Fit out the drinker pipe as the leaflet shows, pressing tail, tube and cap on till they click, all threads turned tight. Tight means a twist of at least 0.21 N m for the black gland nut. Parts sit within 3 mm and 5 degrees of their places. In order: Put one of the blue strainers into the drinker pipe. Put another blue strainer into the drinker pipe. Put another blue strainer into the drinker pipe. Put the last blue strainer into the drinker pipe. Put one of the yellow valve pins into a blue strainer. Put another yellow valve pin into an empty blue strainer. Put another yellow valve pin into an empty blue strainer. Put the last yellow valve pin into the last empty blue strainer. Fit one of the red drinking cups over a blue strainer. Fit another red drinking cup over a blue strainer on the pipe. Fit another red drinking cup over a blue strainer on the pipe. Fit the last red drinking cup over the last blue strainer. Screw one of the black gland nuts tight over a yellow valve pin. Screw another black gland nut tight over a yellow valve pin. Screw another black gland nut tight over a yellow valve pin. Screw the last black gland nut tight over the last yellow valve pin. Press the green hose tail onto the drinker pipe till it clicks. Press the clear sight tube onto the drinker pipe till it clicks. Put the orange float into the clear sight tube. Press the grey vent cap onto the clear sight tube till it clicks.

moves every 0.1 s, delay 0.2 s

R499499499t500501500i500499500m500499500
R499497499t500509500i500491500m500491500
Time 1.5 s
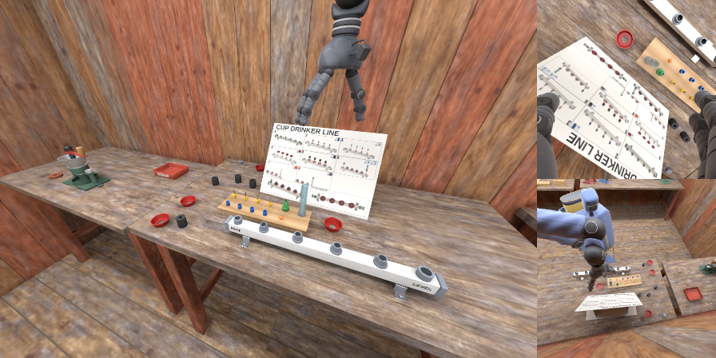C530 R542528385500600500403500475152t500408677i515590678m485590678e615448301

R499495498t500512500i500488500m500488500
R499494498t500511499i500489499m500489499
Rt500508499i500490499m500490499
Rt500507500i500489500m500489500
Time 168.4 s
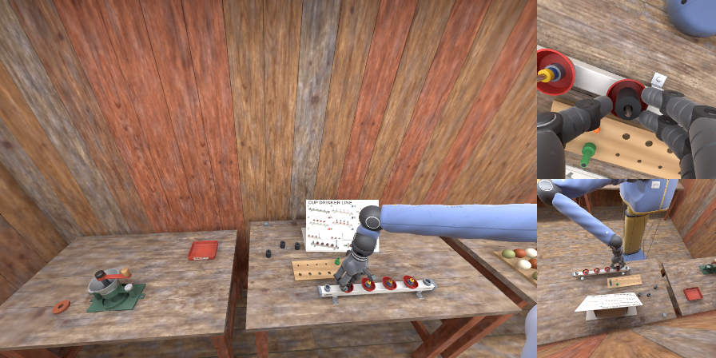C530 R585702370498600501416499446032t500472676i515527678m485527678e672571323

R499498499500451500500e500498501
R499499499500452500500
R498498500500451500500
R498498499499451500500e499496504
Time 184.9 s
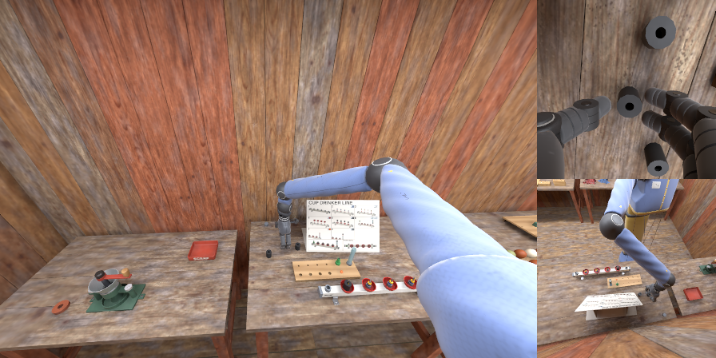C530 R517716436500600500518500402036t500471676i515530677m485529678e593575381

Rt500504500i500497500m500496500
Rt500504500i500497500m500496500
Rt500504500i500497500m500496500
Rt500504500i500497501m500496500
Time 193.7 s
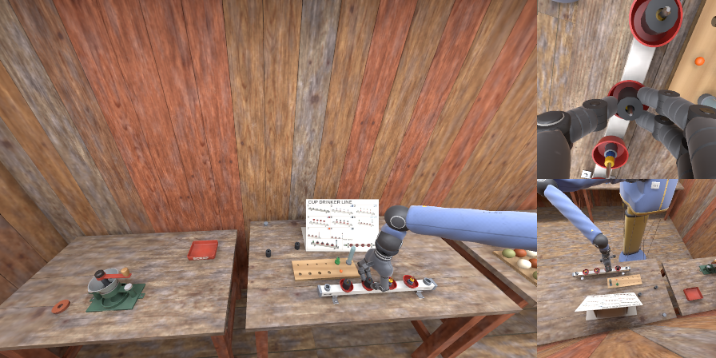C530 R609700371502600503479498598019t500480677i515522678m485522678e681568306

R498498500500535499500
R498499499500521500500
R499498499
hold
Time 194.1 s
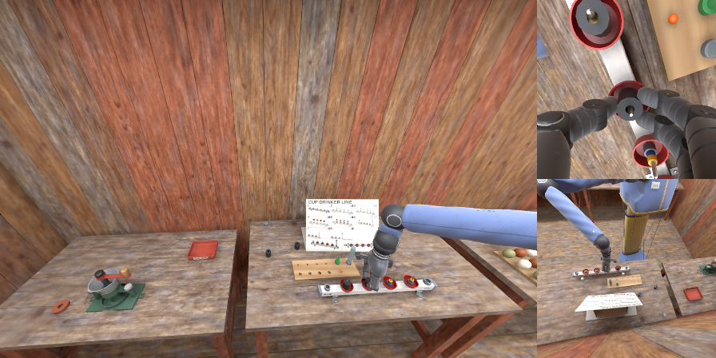C530 R609701371504600500539498592019t500480677i515522678m485522678e680568308

Rt500510496i500493498m500490497
Rt500506498i500496499m500494498
R499498499501498500500t500502500i500499500m500498500
R499497499501493500500t500499500i500501500m500501500
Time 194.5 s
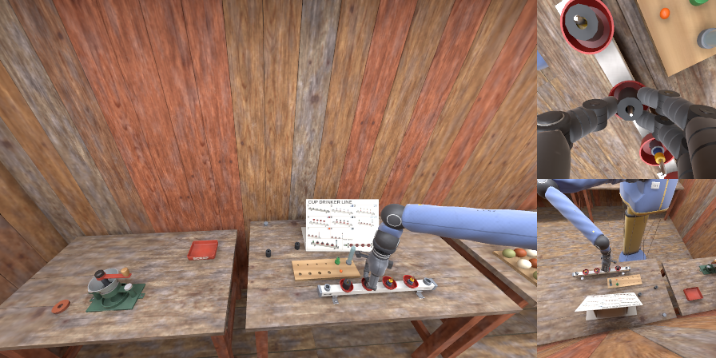C530 R609700371503600500545498589020t500479677i515522678m485522678e680569308

R499497498500482500500t500498500i500502500m500502500e500497500
R500498498500471500500t500497500i500503500m500503500
R500499499500462500500t500495500i500504500m500504500
R501499498500456500500t500494499i500503500m500505500
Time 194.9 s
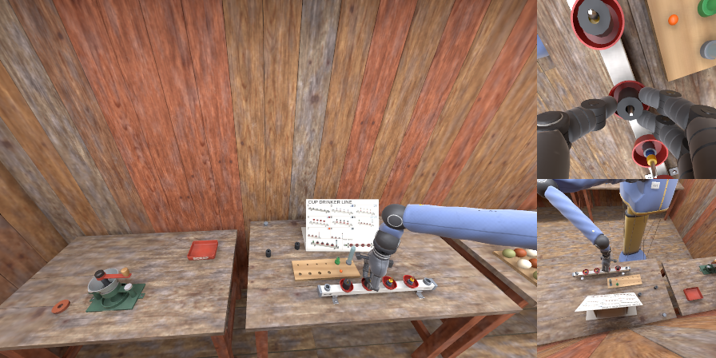C530 R609700371503600501528498596024t500477677i515524678m485524678e680568307

R501498498500453500500m500502500
R501498498500453500500t500498500
R501498499500453500500m500499500
R501499499500453500500e502498496
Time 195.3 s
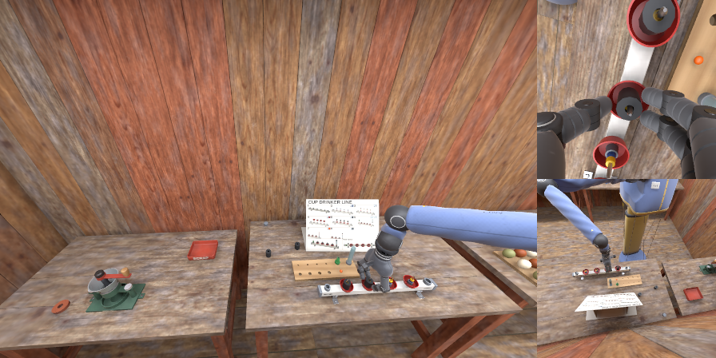C530 R609700371502600503464498593034t500471676i515527678m485528678e681568305

R500499500500454500500
R500498501500453500500
R501499500500453500500
R501498500500453500500
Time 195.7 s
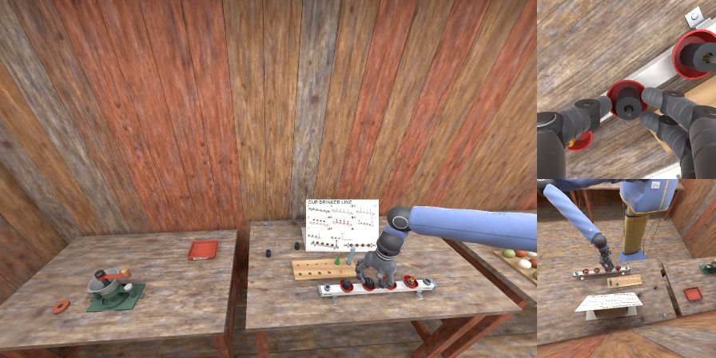C530 R610701372500600503413498549033t500471677i515527678m485527678e682568304

R500498500500453500500
R499498500500453500500
R498499501500453500500
R498499501500453500500
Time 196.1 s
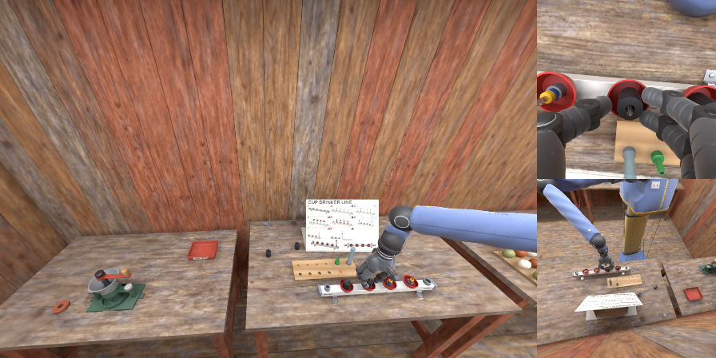C530 R610700372498600502402499481033t500471677i515527678m485527678e683568303

R498498501500452500500e499497505
R498498500500452500500
R498498500500451500500
R498499499500451500500
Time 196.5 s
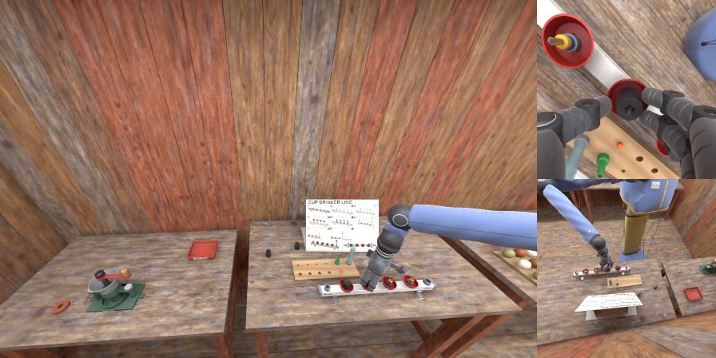C530 R610701373497600500445499417033t500471677i515527678m485527678e682568305

R498498499500451500500e498498506
R498498499500451500500
R497498500500451500500
R497499498500451500500
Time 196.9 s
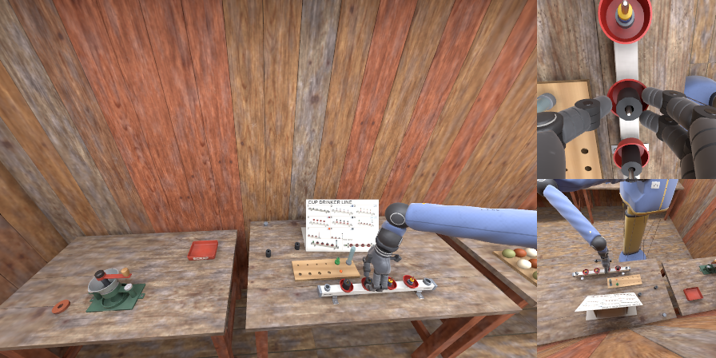C530 R609701373498600498515499401033t500471677i515527678m485527678e681567307

R497498498500451500500e498498506
R498498498500451500500
R498498498500452500500
R498499497500451500500
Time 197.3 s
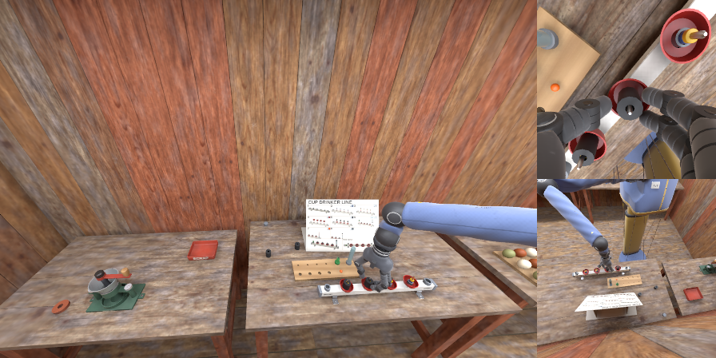C530 R609700373500600497571498429033t500471677i515527678m485527678e680567309

R498499497500451500500e499498503
R499498497500451500500
R498498497500452500500
R499499497499455500500
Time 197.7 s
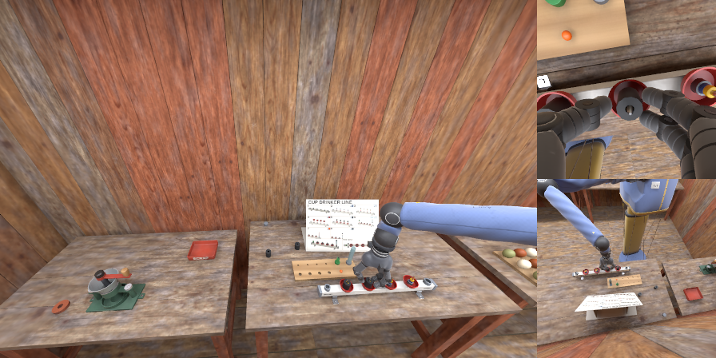C530 R608700372502600498600498503033t500471677i515527678m485527678e679566310

R499498497499461500500
R499498498500476500500
hold
hold
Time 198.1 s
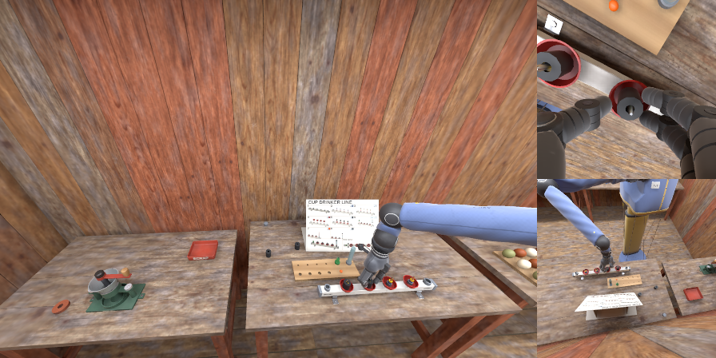C530 R608700372503600499585498553033t500471677i515527678m485527678e679566310

hold
R500499500500502500500t500506500i500495500m500495500
R501499500500504500500
R501499500500505500500t500506500i500495500m500495500
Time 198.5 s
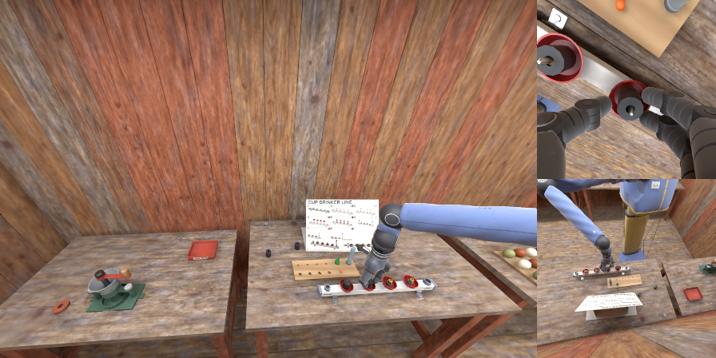C530 R608701372503600499584498554032t500472677i515526678m485526678e679567310

R500498499500506500500t500506500i500495500m500495500
R499498499500512500500t500501500i500495500m500495500e500498501
R499498499501521500500i500495500m500499500
R499499500501533500500t500506498i500497499m500497499
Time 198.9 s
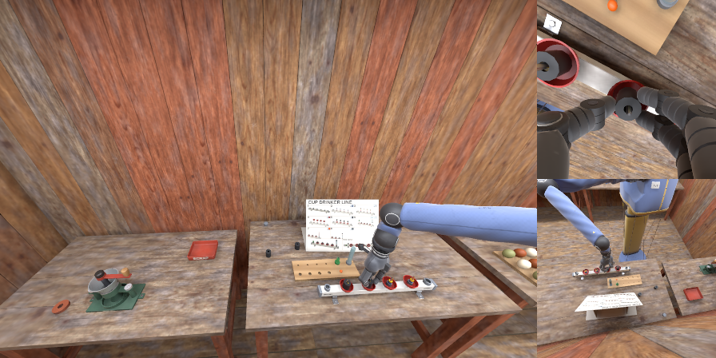C530 R609701372503600498590498544022t500477678i515521679m485522679e679566310

R499499499500544500500t500512496i500495498m500493497
R499498500500548500500t500517494i500492496m500488496
R500498500500550499500t500516494i500490496m500488496e501499500
R500498500500550499500m500487496
